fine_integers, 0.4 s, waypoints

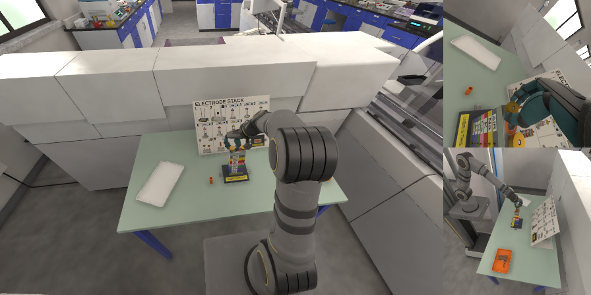R 505 34 207, -1 1 -100, 68 73 0, 21, tips 13 21 104, 20 55 105, 6 55 105. Base. Head -8 48. Camera 18 148 762, 66 -9 -74, -14 -99 0
50511,3383,20699,-11516,-29145,-49,2099,1253,2128,10429,2014,5496,10520,553,5478,10510,0,0,0,-1379,8383

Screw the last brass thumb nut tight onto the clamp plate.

50456,3415,20649,-21346,-23017,31,320,1397,3591,10029,1872,4909,10348,461,4849,10260,11,2,-1,-1379,8378
